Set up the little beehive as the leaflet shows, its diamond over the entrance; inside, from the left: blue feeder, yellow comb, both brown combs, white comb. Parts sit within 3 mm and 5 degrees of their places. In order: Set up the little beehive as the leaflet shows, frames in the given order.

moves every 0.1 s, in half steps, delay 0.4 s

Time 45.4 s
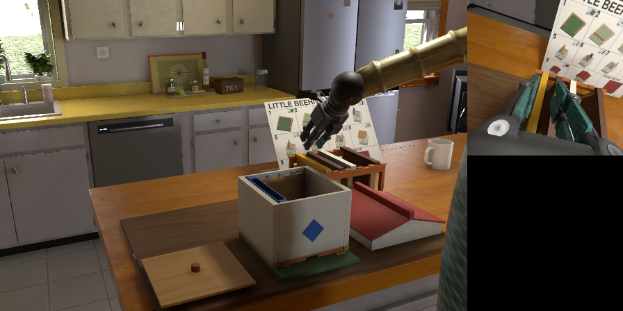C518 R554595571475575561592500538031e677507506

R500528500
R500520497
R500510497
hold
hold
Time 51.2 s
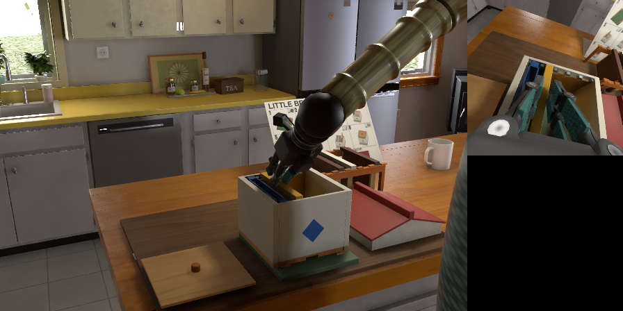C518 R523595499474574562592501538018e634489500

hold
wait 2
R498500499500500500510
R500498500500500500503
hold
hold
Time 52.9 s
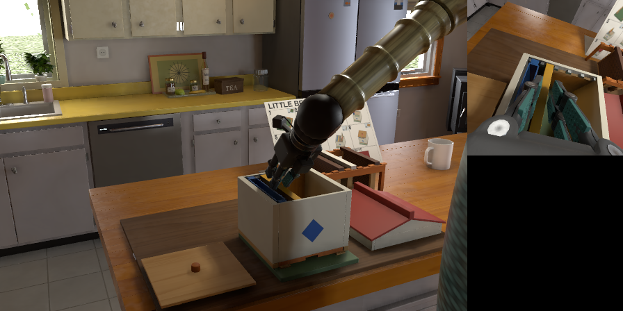C518 R523594499474575561592500539021e634489500

R541488579
R546498590
R549500590
R549500590
R547500589
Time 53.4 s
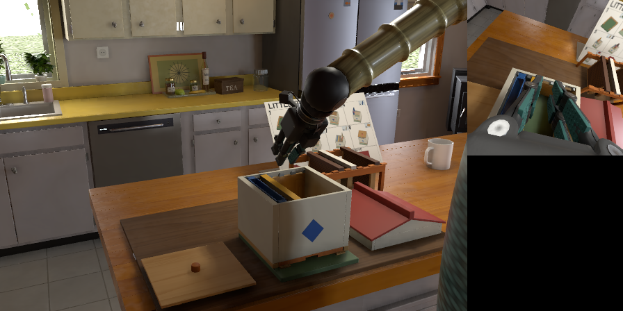C518 R529584512474575561592500538021e649485499

R547502591503502500500
R547500589
R547500589
R547500589
R549502590
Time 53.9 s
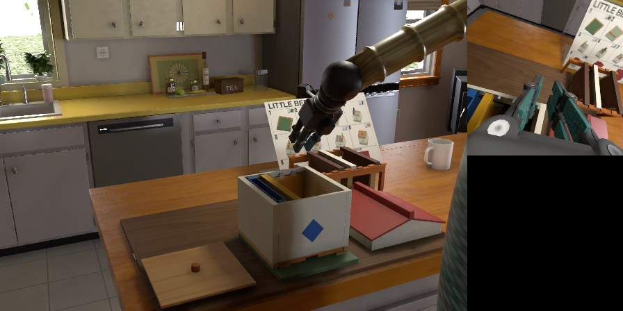C518 R543584537474575561592500538021e667491500

R549502590
R544504586
R540512578
R530528557
R520540534
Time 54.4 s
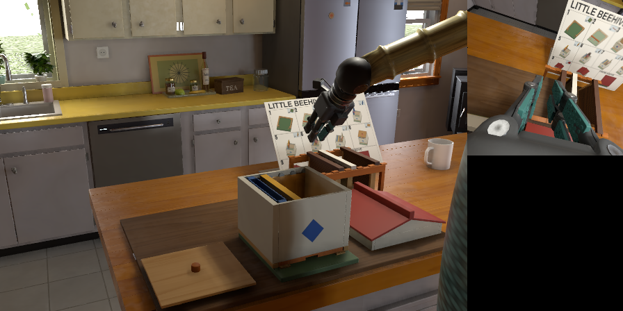C518 R556585561475575561592500538021e679496500

R508540516
R501530506
R498516499
hold
hold
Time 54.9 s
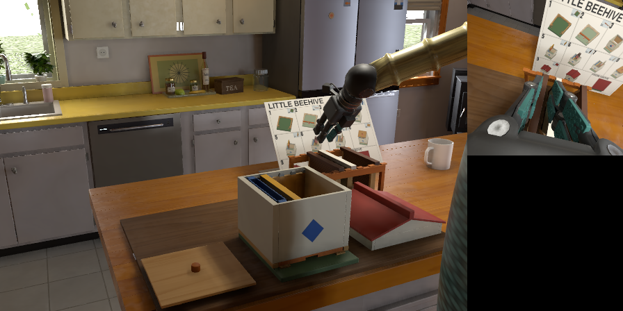C518 R564592575475575561593500538021e683502502

hold
hold
R497516498500500500506
R497534498
R497540500
R499534502e497524510
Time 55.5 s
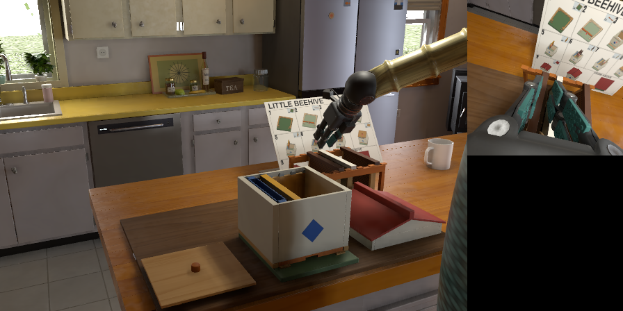C518 R564595575475574562593500538021e683504503

R500528497
R500520497
R498510499
R498504499
hold
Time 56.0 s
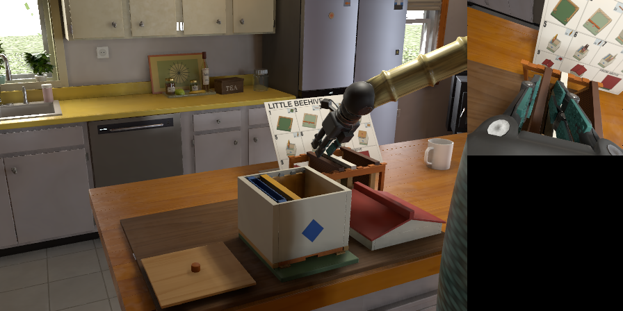C518 R563604575475575562593500538027e681509506

hold
hold
R500498500500500500487
hold
R498500499
R498500499
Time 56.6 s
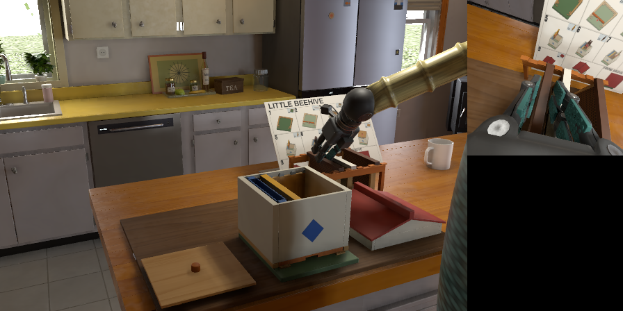C518 R563606575475574562593500538027e681510506

R498486499
R498462499500500500495
R498430499
R500406497
R500394497
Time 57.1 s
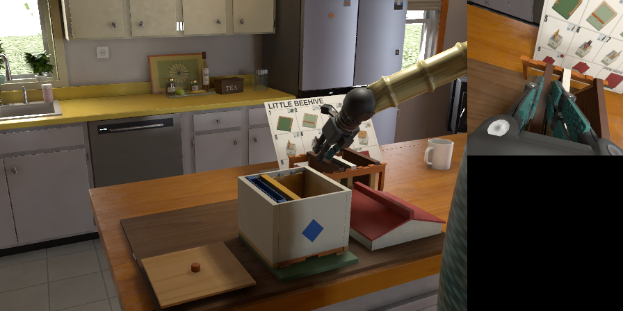C518 R563606575475575562593500538017e681509506

R497392498
R492404487
R483424465
R472444440
R462464420
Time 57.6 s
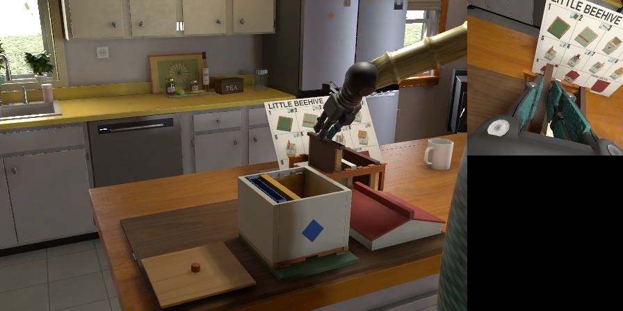C518 R563584575474574562593500538017e684498500

R457480407
R455484403
R456486401e467472491
R456486401e464474491
R454486400
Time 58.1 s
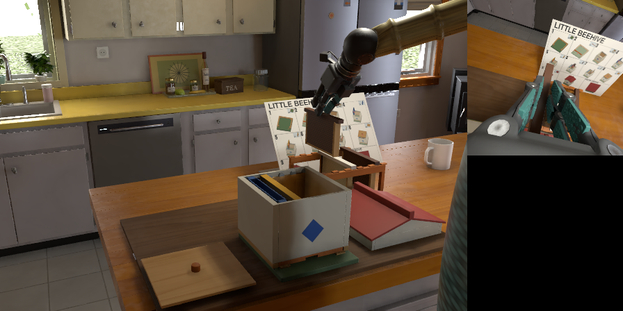C518 R556568561475574562593500538017e681488495

R454486400
R455486403
R455484403
R456488404
R458494408
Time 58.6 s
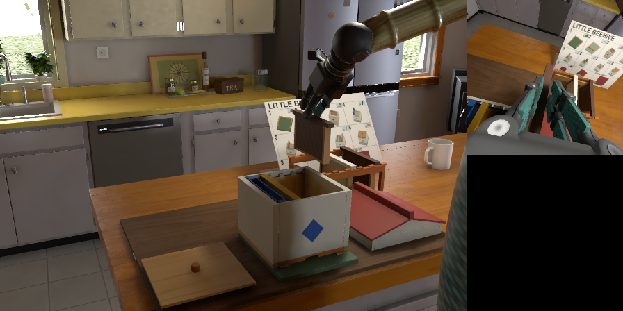C518 R544564534475574562593500538017e671479492

R465510423
R476534445
R487562471
R494582491
R500592497
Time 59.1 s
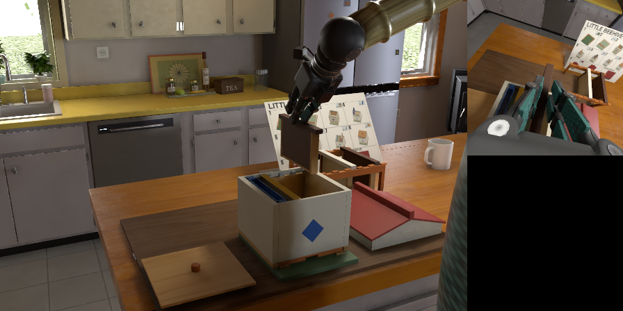C518 R532561508475574562593500538017e655470487

R501590498
R500574497
R501552498
R501528498
R501510498
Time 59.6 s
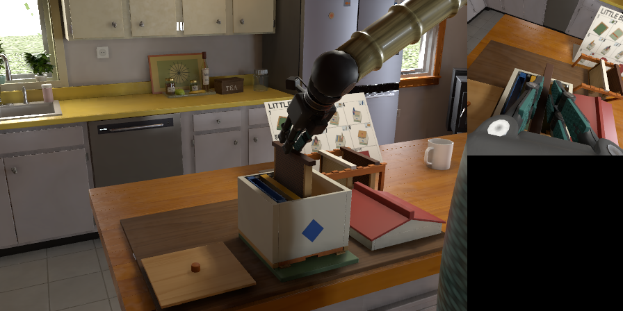C518 R530581502475574562593500538017e644478493

hold
hold
hold
hold
R500504500502498501500
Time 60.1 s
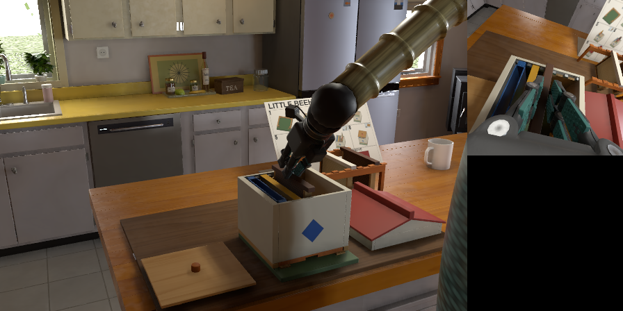C518 R530591502475574562593500538017e641482496

R501510498504498501500
R501510498504500501500
R498508499
R500506497
R502504494
R502506497497500500500
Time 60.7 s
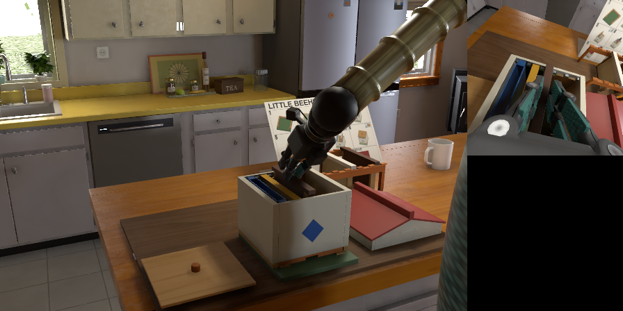C518 R530592502474573563592500539017e640483496

R500510500496500499500
R499512502497500498500
R500510500498500499500
R498506499498500499500
hold
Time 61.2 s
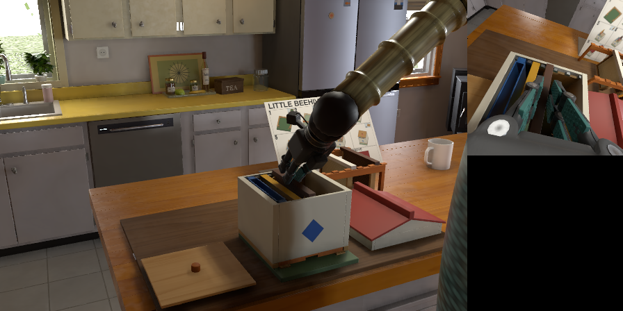C518 R530595502474574562592500538017e640484497

hold
R500498500500500500510
R500498500500500500504
hold
hold
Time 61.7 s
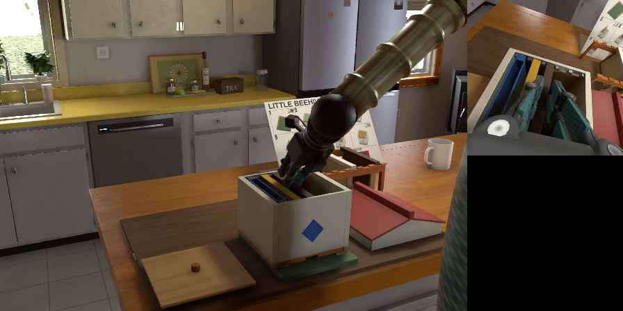C518 R530596502475575562592500538017e639485498

hold
hold
hold
hold
R500476500
R504450505
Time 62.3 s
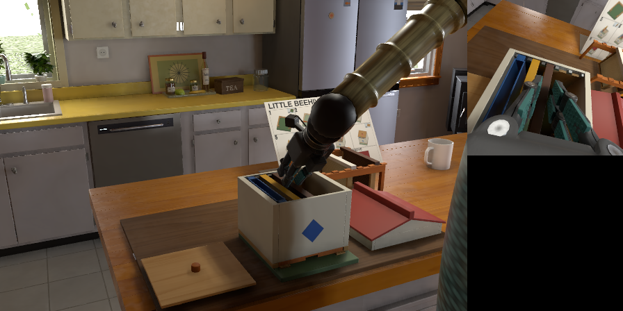C518 R530596502475575561592500538022e639485498

R515442521
R529450538
R544470562
R556490580
R562498587
R564498586
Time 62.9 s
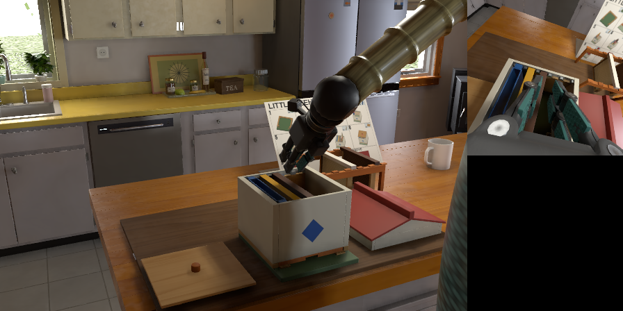C518 R533585507475575562592500538022e648480495

R562500585
R562500588
R564502589
R564502586
R562500588
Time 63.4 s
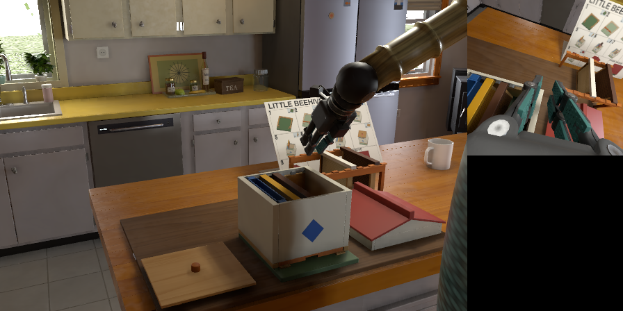C518 R550584529474575561592500539022e671485495

R564500586e560530496
R564500586
R562500587
R562498588
R562500585
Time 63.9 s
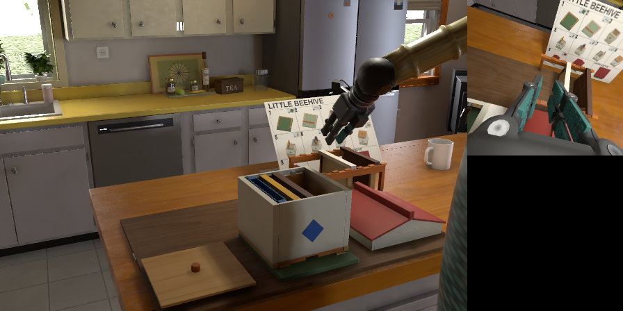C518 R568585554475575561592500539022e690492494

R560502584
R557508578503502500500
R542526561
R526542539
R511542518
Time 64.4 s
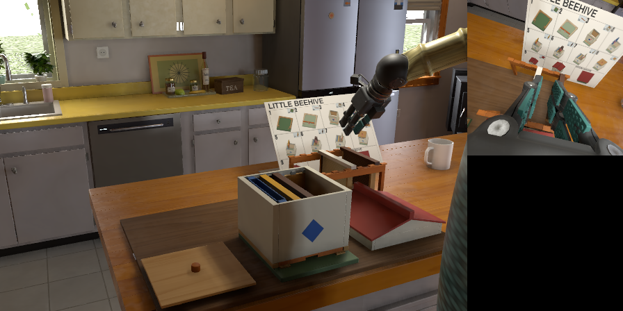C518 R586585578474575561592500539022e701498493

R505534504
R501516498
hold
hold
hold
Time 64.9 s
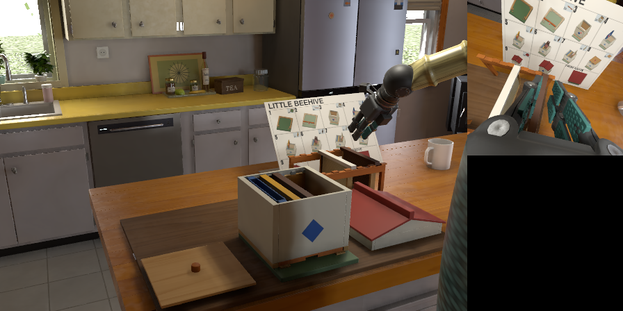C518 R593595588475575562593500538022e702504495

hold
R497516498499500502505
R497534498
R497540500
R497534500
R498528499
R500520497
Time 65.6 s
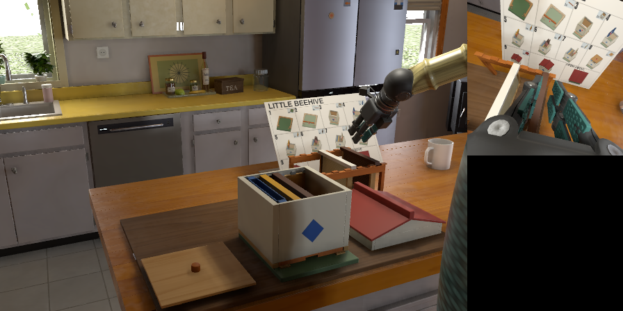C518 R593596587475575562593500538022e702505496

R500510497
hold
hold
hold
hold
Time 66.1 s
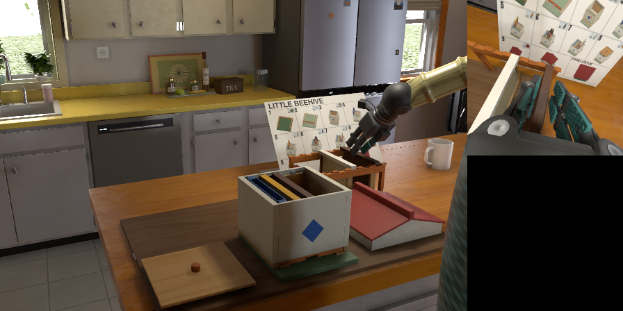C518 R592606587475575562593500538027e701509498

R498500499500500500487
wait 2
R498498499
R498484499
R498460499500500500495
R498434499
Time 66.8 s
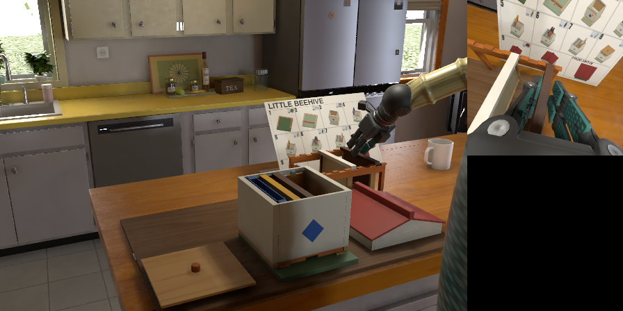C518 R592606587475575562593500538017e701509498

R498410499
R498398499
R498394499e513464475
R493404490
R482420474
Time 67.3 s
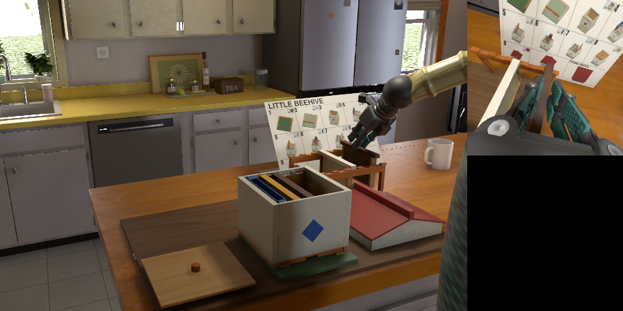C518 R592596587474575561593501538017e702503495

R468442452
R453466431
R443480419
R439486414
R442488413
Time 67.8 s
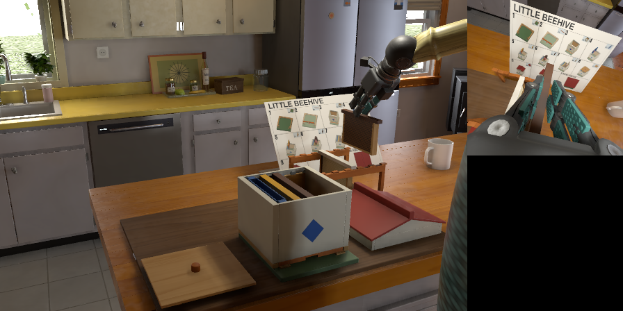C518 R591573585474575561593501538017e704496490

R442488410
R443486412
R440488412
R440490412
R440488412
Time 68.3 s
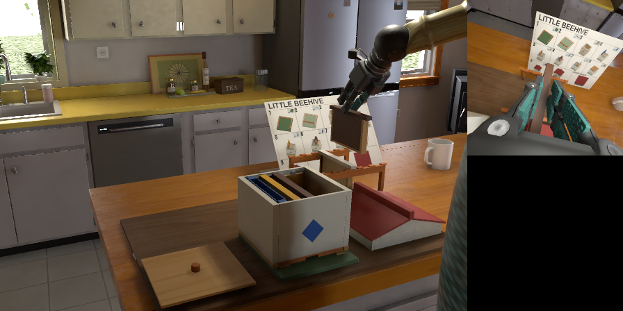C518 R576567564475574562593500538017e698487487

R440486412500498500500
R442488413
R443488412
R442488413
R444492417
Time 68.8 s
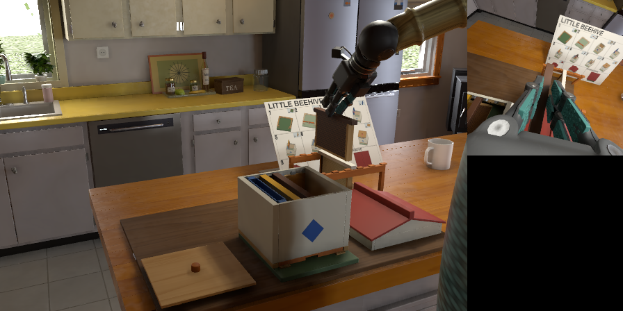C518 R558563538475574562593500538017e683475485

R447498420
R458518435
R472542457
R485566479
R496584492e464536536
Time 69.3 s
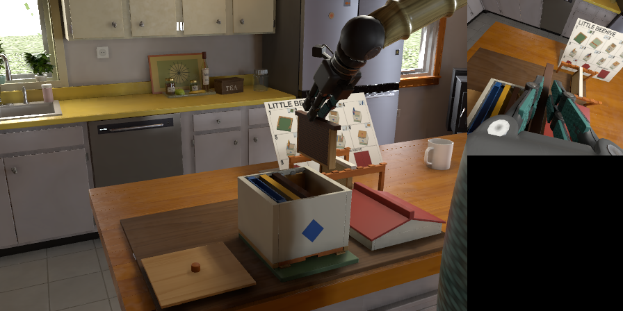C518 R543560514474574562592500538017e665466481

R500588497
R500586500
R500570497
R500550497498500499500
R501528498
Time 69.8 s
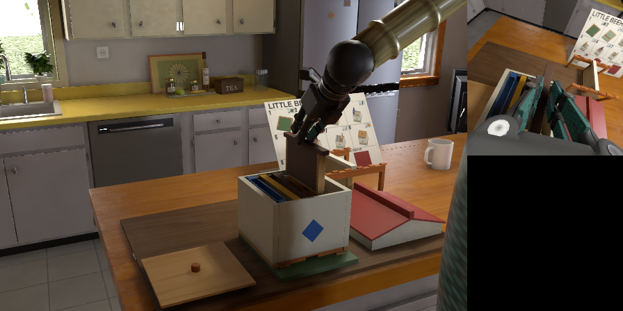C518 R537576506474574562592500538017e653471488

hold
hold
R500498497
hold
hold
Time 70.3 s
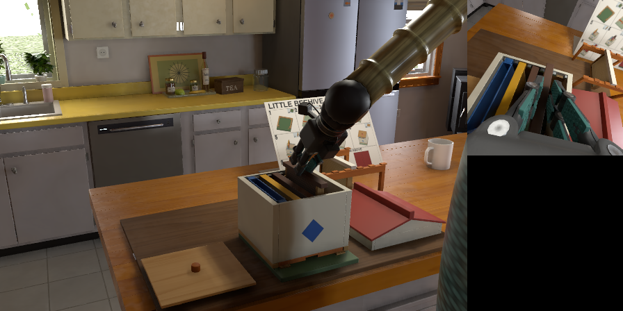C518 R537591506474575561592500538017e648477493

hold
R501506498503500502500
R501512498505500504500
R501514498506500502500
R500508500
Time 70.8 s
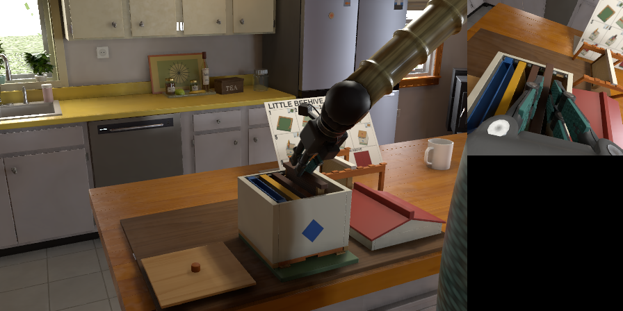C518 R537591506474575561592500538017e647477493

R502504497
R504504495
R502508497498500499500
R499512502496500499500
R497512500496500499500
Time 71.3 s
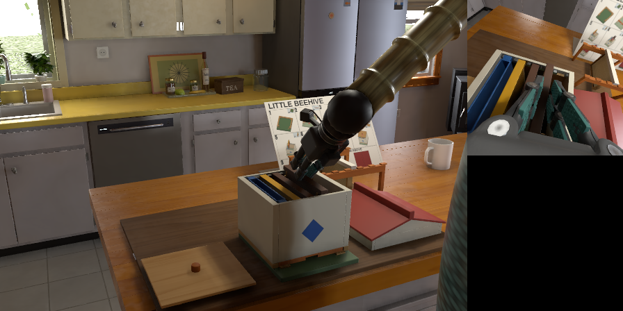C518 R538593505473572564592500538017e646479494

R500510500497500498500
R500506500
hold
hold
R500500500500500500510
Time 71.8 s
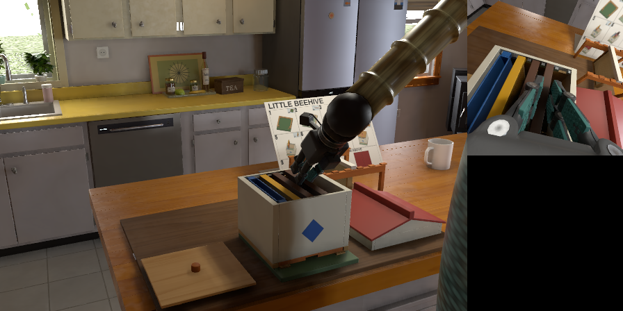C518 R538596505474574562592500538017e645480495

R500500500500500500504
hold
hold
hold
hold
hold
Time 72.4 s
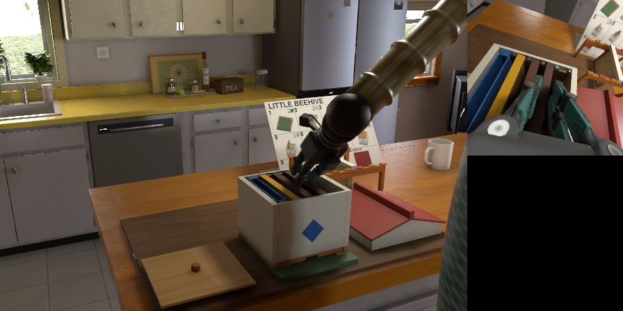C518 R538597505474574562592500538026e645481495

R500474500
R504450505
R511442523
R521450542
R531468570
R540488588
R544498596
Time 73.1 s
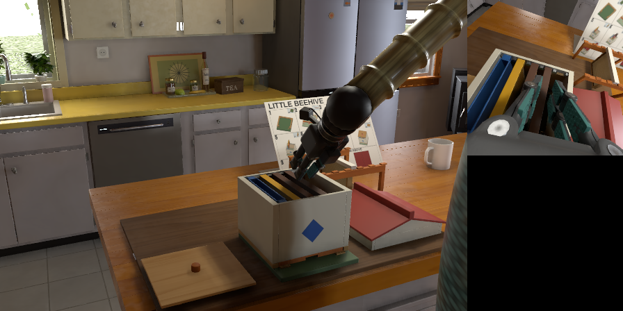C518 R539590507474574562592500538022e651476492

R545498597
R545498597
R545498597
R547500599
R547500599
